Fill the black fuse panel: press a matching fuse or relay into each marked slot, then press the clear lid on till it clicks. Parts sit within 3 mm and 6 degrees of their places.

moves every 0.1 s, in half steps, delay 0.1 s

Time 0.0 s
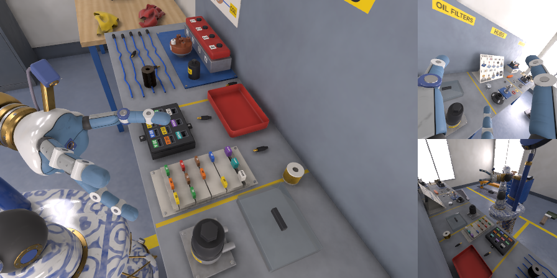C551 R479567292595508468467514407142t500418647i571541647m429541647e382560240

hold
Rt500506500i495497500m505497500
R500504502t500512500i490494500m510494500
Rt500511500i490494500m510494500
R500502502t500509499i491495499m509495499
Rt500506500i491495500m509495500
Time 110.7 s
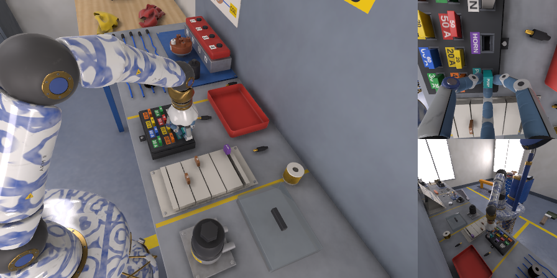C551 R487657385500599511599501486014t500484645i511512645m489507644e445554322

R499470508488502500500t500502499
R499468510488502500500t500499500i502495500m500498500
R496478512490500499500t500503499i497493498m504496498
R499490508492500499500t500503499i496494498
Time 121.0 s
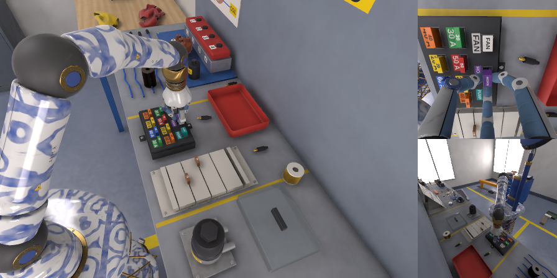C551 R481654399499600508599502485012t500485646i513508647m490506645e444558330

R500512500
R500500500
hold
hold
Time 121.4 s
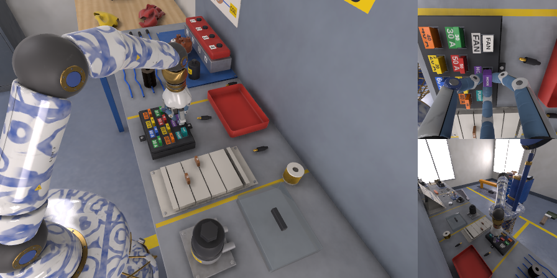C551 R481654399499600508599502485012t500485646i513508646m490506645e444558330

R500500500
Rt501518490i480482485m514492492
hold
hold
R500504500
R500508500
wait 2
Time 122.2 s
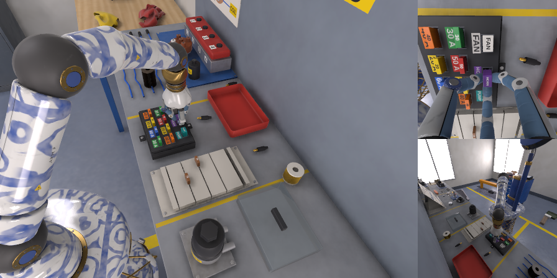C551 R481654399499600508599502485012t500485646i513508646m489506645e444558330

R502500500t501518490m513493492
R502496500
Rt501518490m513493493
hold
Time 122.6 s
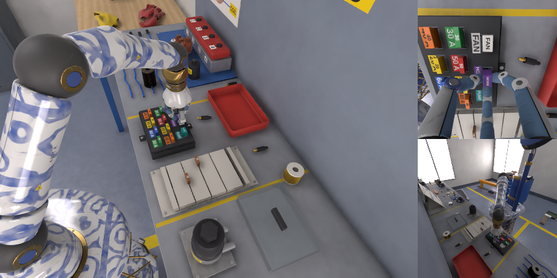C551 R481654399499600508599502485012t500485646i513508646m489506645e444558330

R502504500t501518490
R502506500t501518490
R500508500t501518490
R500508500t501518490m512493493
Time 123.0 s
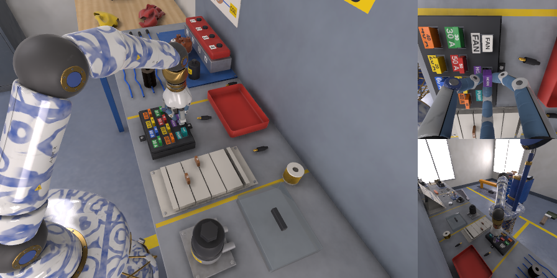C551 R481654399499600508599502485012t500486646i513508646m489506645e444558330

Rt501518490
Rt501518490
Rt501518490
Rt501518490
Rt501522487i475479479m516491490
Rt501531478i465474465m528484478
R502508500t501533475i463473461m530483475
Rt501533476i463473461
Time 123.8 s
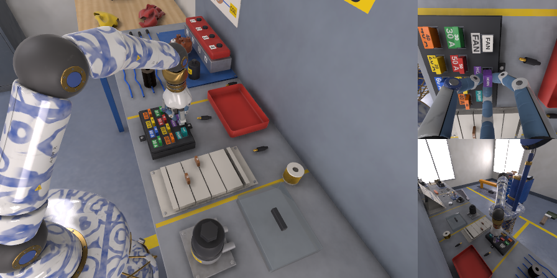C551 R481655399499600508599502485011t500487645i513508646m490506645e444558330

R500510500t502531478
R500512500t502531478
R500516500t502531477
R500518500t502531477m528483476
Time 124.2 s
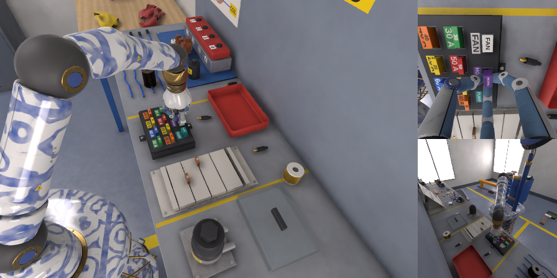C551 R481655399499600508599502485010t500487645i513508646m491506644e444558330

R502520500t502531478i464473463m528483477
R502524500t502531478
R500528500t500530479i462477464m533480468
R500530500
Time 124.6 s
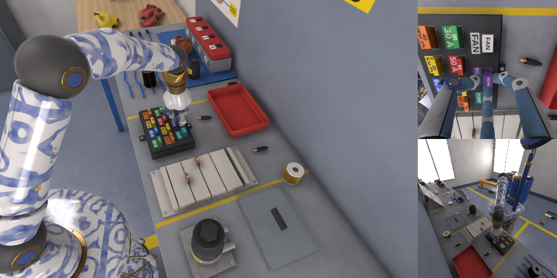C551 R481656399499600508599502485010t500487645i513508646m491506644e444559331

R502526500
R502526500i463476465m531481471
hold
hold
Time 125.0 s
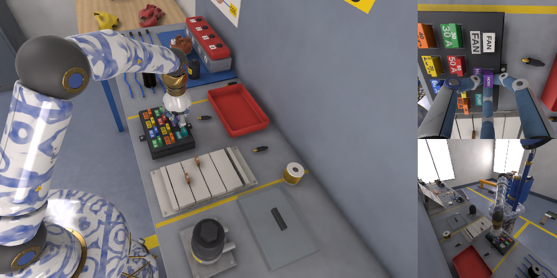C551 R481658398499600509599502486008t500487644i511510645m493505642e444559331

R502512502
R501504504
R501502504
hold
R502504502
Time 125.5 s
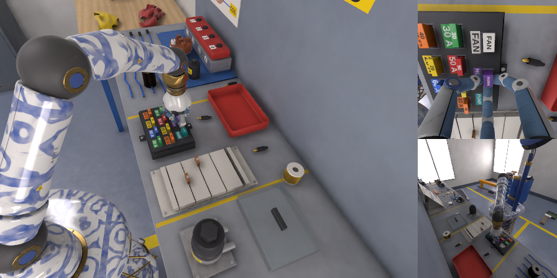C551 R481657398499600508599502486009t500487645i511510646m493505642e444559331

hold
Rt500523486i471480476m524485481
R502502502t500508496i489492494m509494495
Rt500499500i500500501m500500501
Ri501501500m499501500
Rt500499499i501501499
Rt500499499i502501499m499501499
Rt500495500i506502500m495503500
Rt500492501i508502500m490506502
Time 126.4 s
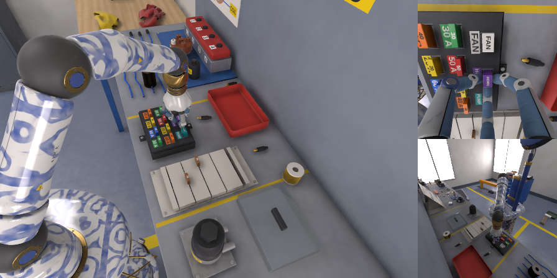C551 R481657399499600508599502485015t500483645i513512646m490506642e444559331

Rt500492502i506501501m487507504
R500498498t500497502i502498501m490505505
R503484496502500498500t500509497i489492495m504497499
R503466494507500495500t500525488i471482481m522487485
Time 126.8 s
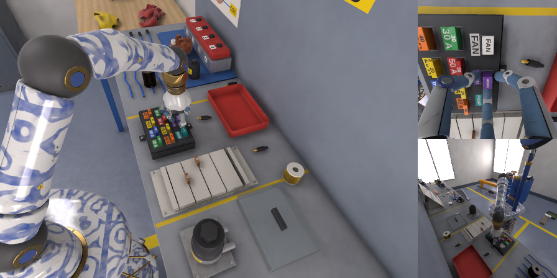C551 R481657399499600508599502485026t500476647i519512646m486508644e444559331

R508446485514500490500t500535477i461477464m537479466
R518436472518500484500t500494504i509504505m489506506
R535444448519500480500t500486507i514508508
R554458429519500478500
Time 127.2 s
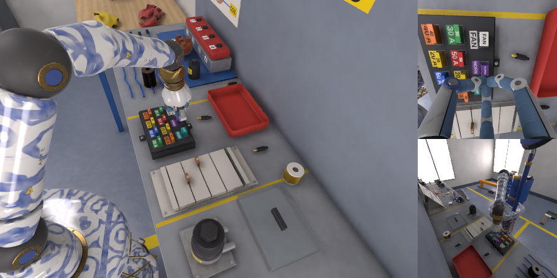C551 R484646395509598518599494485004t500487643i508505642m493503641e438550319

R562474418515502476500m492505503
R564486414511502475500t500499500
R566494414505502478500i500501500m500501500
R568500415498502484500
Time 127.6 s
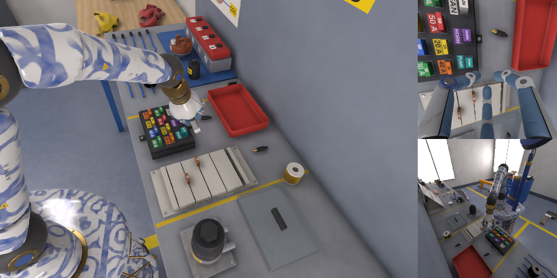C551 R498640378526592529596479483028t500478647i519511647m481510647e433544306

R568500415493502489500
R566500416491502493500
R568500417491502493500
R568500417491502493500
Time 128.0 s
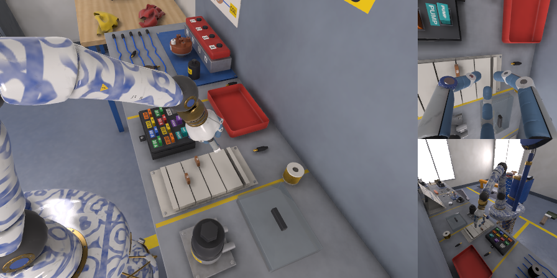C551 R514641359533591525594470483027t500478647i518511647m482511647e436544302

R568500417491502495500
R568500417491502495500
R568500415491502495500
R568498415491502495500
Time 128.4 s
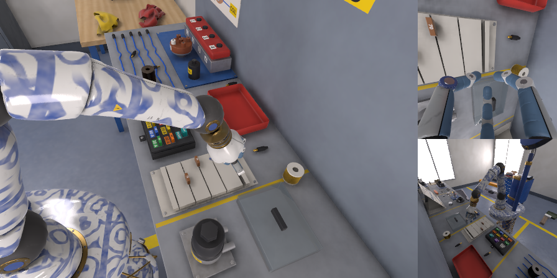C551 R529641341537591518592465484027t500478647i518511647m482511647e441545299

R568500417488502500500
R570504415487502506500
R570508415490502513500
R566512418492500515500
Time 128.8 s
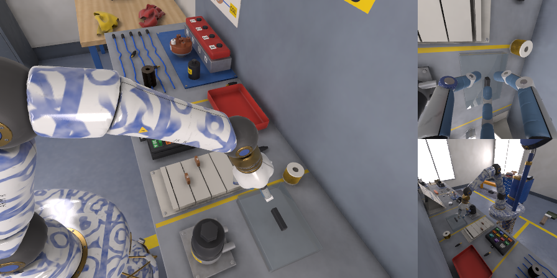C551 R544641322535593511593467486027t500478647i518511647m482511647e452549297

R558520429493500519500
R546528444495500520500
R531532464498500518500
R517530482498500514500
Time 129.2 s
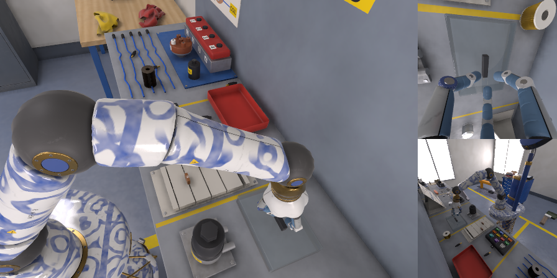C551 R555646308521597507597480487027t500478647i518511647m482511647e467559295

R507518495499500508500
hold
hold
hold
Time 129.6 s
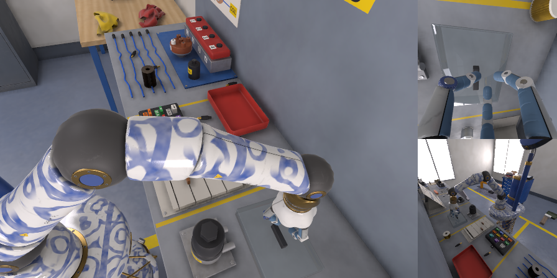C551 R557649307516598507598485487027t500478647i518511647m482511647e470561295

R496500485500504500500
R494500467500506500500
R492498453500510500500
R491500448500512500500
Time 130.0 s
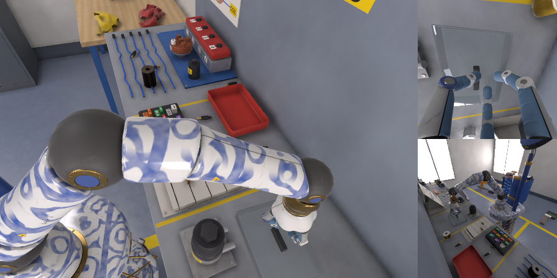C551 R556649304516598506598485485027t500478647i518511647m482511647e469560294

R492504456500510500500
R494506469500506500500
R496504485
R499500496
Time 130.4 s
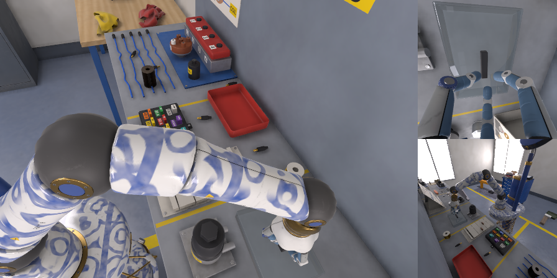C551 R554650294517598506596485478027t500478647i518511647m482511647e468559290

hold
hold
R500516500500502500500
R500532500
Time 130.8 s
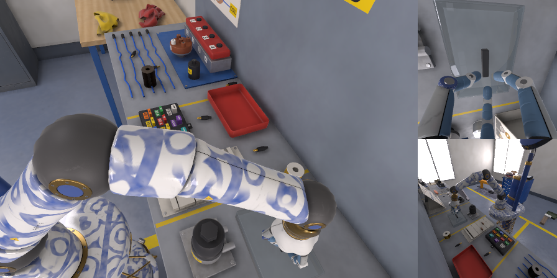C551 R554650294517598505596485478027t500478647i518511647m482511647e468559290

R502534500
R500528500t500503500i497498500m502498500
R500520500t500505500i495497500m504497500
R500510500t500505500m504497500
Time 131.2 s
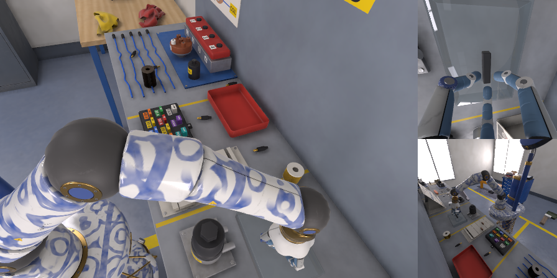C551 R554657294516598505596485477024t500480647i517510647m483510647e470561291

Rt500505500i495497500m505497500
Rt500505500i500499499m505498500
Rt500505500m505497500
Rt500505500i500499499m500500499
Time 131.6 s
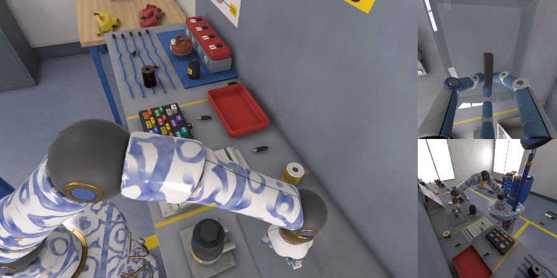C551 R554658294517598505596485477015t500486647i515510647m487508647e470561291

Rt500511494i482488490m516491490
Rt500522485i468480476m530482476
Rt500530477i460475462m538477463
Rt500527480i463477467m535480468
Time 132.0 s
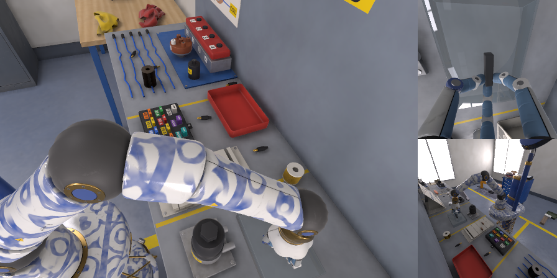C551 R554658294516598505596485477009t500489645i513509646m490506645e470561291

Rt500521486i469481475m528484477
Rt500520487i471481477m527485479
R500496500
R500482500
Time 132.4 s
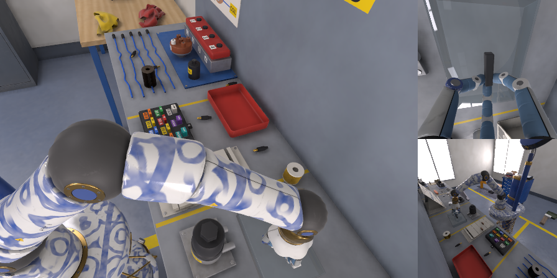C551 R554658294516598505596485477010t500489645i513509646m490505645e470561291

R500462500
R498438502
R495420507t500522486i469481475m529485477
R487414524t500525483i466479471m532483473
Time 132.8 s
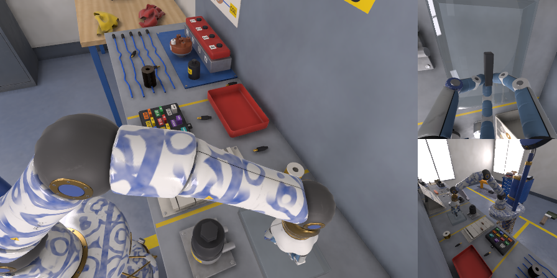C551 R554646295517598505596485477010t500489645i513509646m490505645e466558291

R473420547502498502500t500528480i463477466m534481468
R460446571t500529479i462477464m536481466
R452474586502498502500
R449490594502498502500
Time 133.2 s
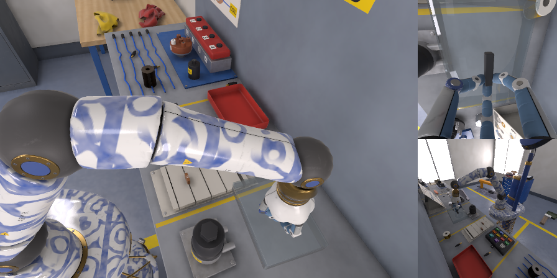C551 R546634309516599506597486478009t500489645i512509646m490505645e458552295

R449496594502498502500
R445498593504496503500
R441500591
R439498589502498502500
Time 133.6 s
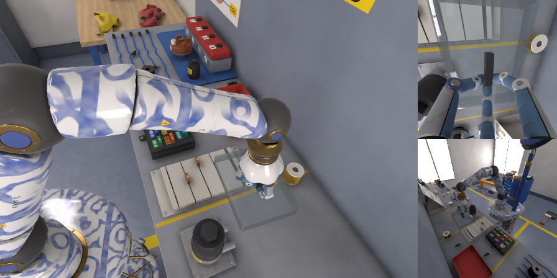C551 R534634329514599508597487480009t500489645i512509646m490505645e450549300

R437498588502498502500
R434500586504498503500
R430498583504498503500
R428498581
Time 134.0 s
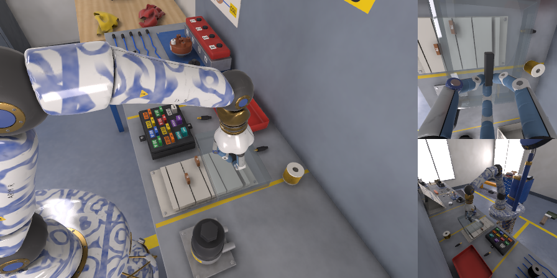C551 R519634347513599509598489481009t500489645i512509646m490505645e444547303

R427500577502498502500
R423498574504496503500
R419498572
R420498570502498502500
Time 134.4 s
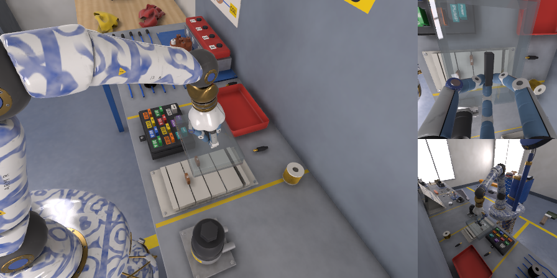C551 R503634364512599510598490483009t500489645i512509646m490505645e437545306

R418498569502498502500
R418498569504498503500
R416500569504498503500
R418506567502498502500t501529479i463476464m536482467
